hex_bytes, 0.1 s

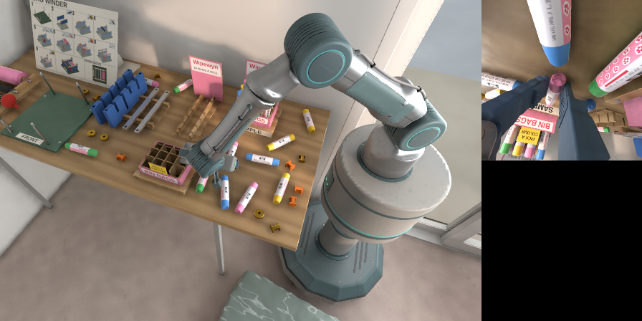R -38 807 595, 17 80 58, -96 0 27, 22. Base. Camera 827, 2 80 59, 100 -2 0

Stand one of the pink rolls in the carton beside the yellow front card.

7F18067EE800800800C71800800800
